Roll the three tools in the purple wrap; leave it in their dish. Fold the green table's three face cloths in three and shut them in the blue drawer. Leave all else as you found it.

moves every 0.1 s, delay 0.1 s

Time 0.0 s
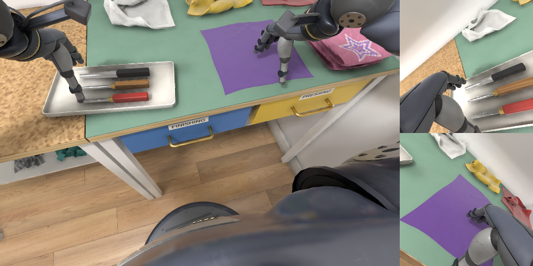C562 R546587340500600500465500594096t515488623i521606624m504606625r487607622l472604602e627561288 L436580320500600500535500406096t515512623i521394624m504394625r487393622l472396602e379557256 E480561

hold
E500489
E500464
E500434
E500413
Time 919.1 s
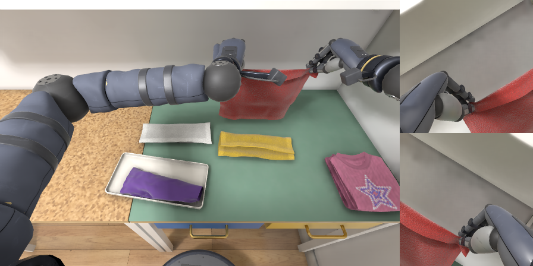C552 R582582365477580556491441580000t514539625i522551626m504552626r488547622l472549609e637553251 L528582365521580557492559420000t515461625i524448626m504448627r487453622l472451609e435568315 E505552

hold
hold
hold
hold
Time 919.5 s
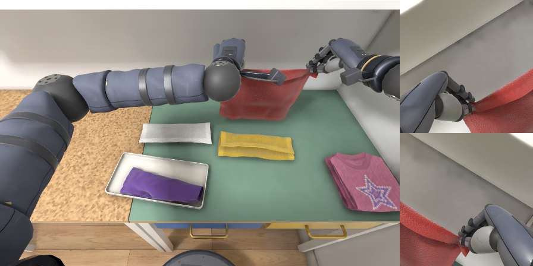C552 R582582365477580556491441580000t514539625i522551626m504552626r488547622l472549609e637553251 L528582365521580557492559420000t515461625i524448626m504448627r487453622l472451609e435568315 E505552

hold
hold
hold
hold
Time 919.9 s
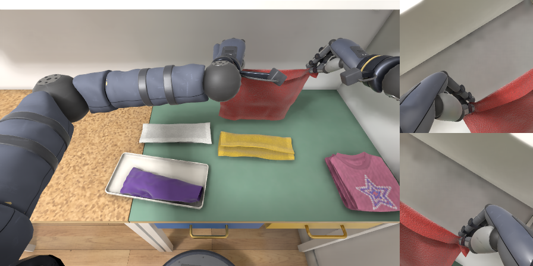C552 R582582365477580556491441580000t514539625i522551626m504552626r488547622l472549609e637553251 L528582365521580557492559420000t515461625i524448626m504448627r487453622l472451609e435568315 E505552

hold
hold
hold
hold
hold
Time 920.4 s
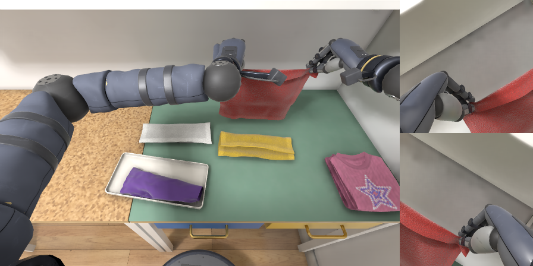C552 R582582365477580556491441580000t514539625i522551626m504552626r488547622l472549609e637553251 L528582365521580557492559420000t515461625i524448626m504448627r487453622l472451609e435568315 E505552

hold
hold
hold
hold
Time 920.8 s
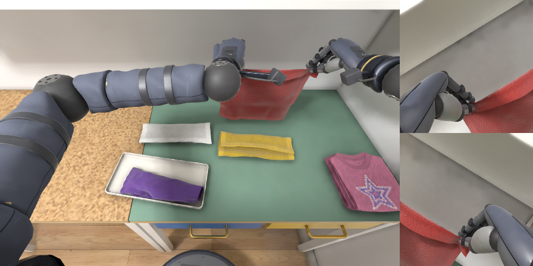C552 R582582365477580556491441580000t514539625i522551626m504552626r488547622l472549609e637553251 L528582365521580557492559420000t515461625i524448626m504448627r487453622l472451609e435568315 E505552

hold
B498500500
B488500500
B474500500
B460500501
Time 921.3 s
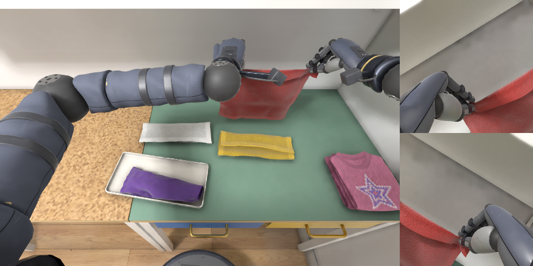C553 R582583365477580555491442581000t514539625i522551626m504552626r488547622l472549609e637553250 L528583365521580556492559419000t515461625i524448626m504448627r487453622l472451609e435568313 E505552

B450500501
B444500501
B443500501
B446500502
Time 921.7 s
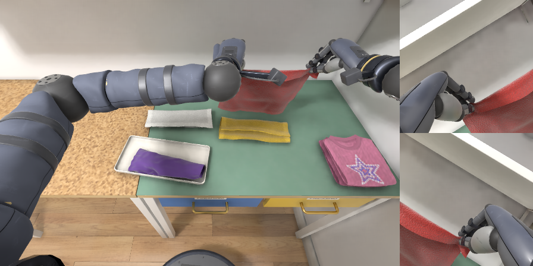C552 R582582366477580556491441580000t514539625i522551626m504552626r488547622l472549609e637553249 L528582365522580557492559420000t515461625i524448626m504448627r487453622l472451609e434568312 E505552

B454500502
L500501502 B465500501
B479500500
hold
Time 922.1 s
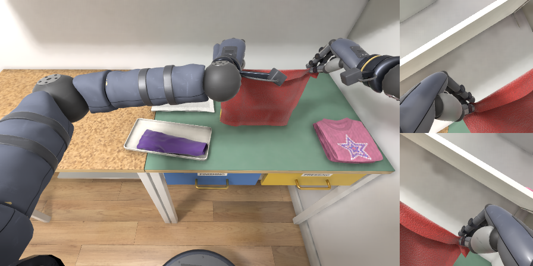C552 R582582366477580556491441580000t514539625i522551626m504552626r488547622l472549609e638553252 L528582366522579557492560420000t515461625i524448626m504448627r487453622l472451609e435568315 E505552

hold
hold
hold
hold
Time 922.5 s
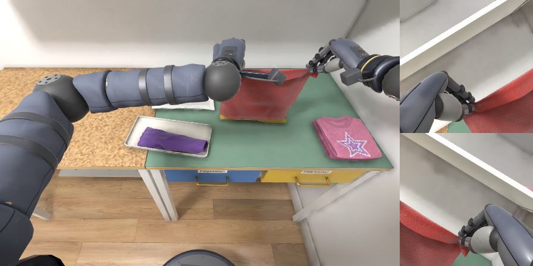C553 R582583365477580555491442581000t514539625i522551626m504552626r488547622l472549609e637553250 L528583365521580556492559420000t515461625i524448626m504448627r487453622l472451609e435568314 E505552

hold
hold
hold
hold
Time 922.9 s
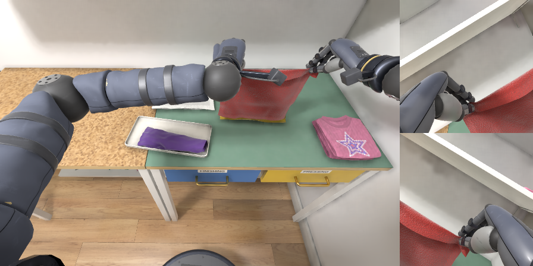C552 R582582366477580556491441580000t514539625i522551626m504552626r488547622l472549609e638553251 L528582365522580557492559420000t515461625i524448626m504448627r487453622l472451609e435568315 E505552

hold
hold
hold
hold
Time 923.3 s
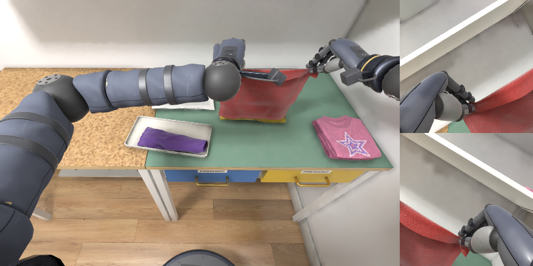C552 R582582366477580556491441580000t514539625i522551626m504552626r488547622l472549609e637553251 L528582365522580557492559420000t515461625i524448626m504448627r487453622l472451609e435568315 E505552

hold
hold
hold
hold
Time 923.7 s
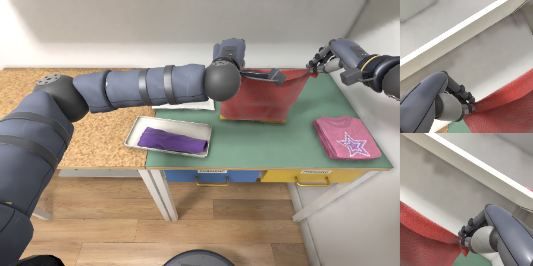C552 R582582365477580556491441580000t514539625i522551626m504552626r488547622l472549609e637553251 L528582365521580556492559420000t515461625i524448626m504448627r487453622l472451609e435568315 E505552

hold
hold
hold
hold
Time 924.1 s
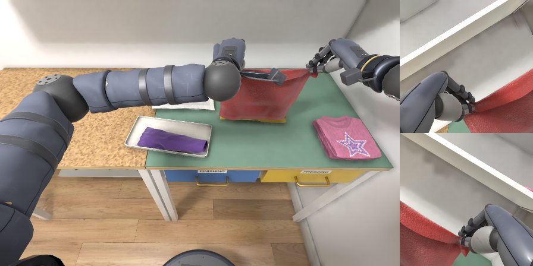C552 R582582365477580556491441580000t514539625i522551626m504552626r488547622l472549609e637553251 L528582365521580556492559420000t515461625i524448626m504448627r487453622l472451609e435568315 E505552

hold
hold
hold
hold
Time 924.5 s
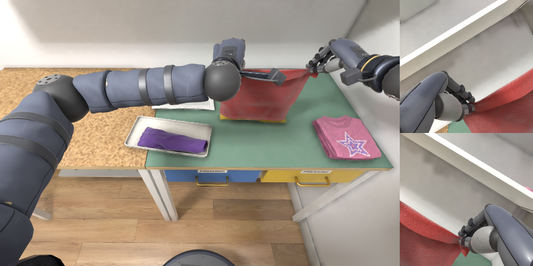C552 R582582365477580556491441580000t514539625i522551626m504552626r488547622l472549609e637553251 L528582365521580557492559420000t515461625i524448626m504448627r487453622l472451609e435568315 E505552

hold
hold
hold
hold
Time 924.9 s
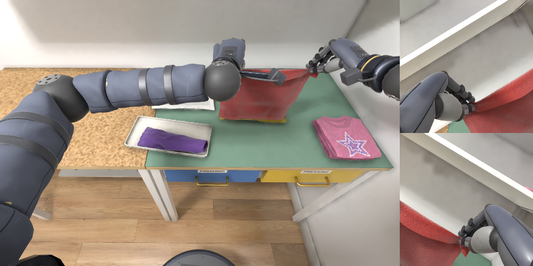C552 R582582365477580556491441580000t514539625i522551626m504552626r488547622l472549609e637553251 L528582365521580557492559420000t515461625i524448626m504448627r487453622l472451609e435568315 E505552

hold
hold
hold
hold
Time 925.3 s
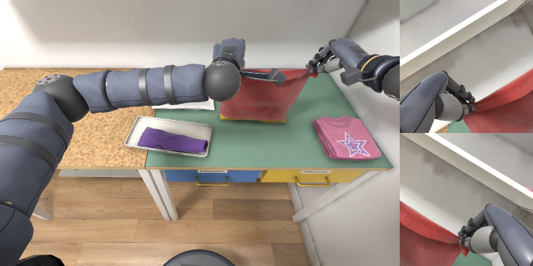C552 R582582365477580556491441580000t514539625i522551626m504552626r488547622l472549609e637553251 L528582365521580557492559420000t515461625i524448626m504448627r487453622l472451609e435568315 E505552

hold
hold
hold
hold
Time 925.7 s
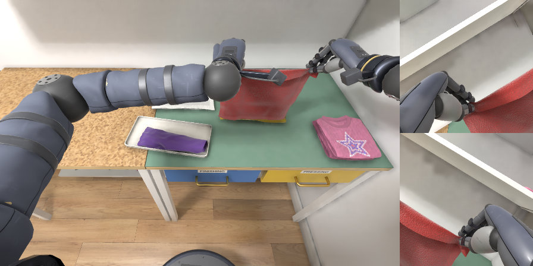C552 R582582365477580556491441580000t514539625i522551626m504552626r488547622l472549609e637553251 L528582365521580557492559420000t515461625i524448626m504448627r487453622l472451609e435568315 E505552

hold
hold
hold
hold
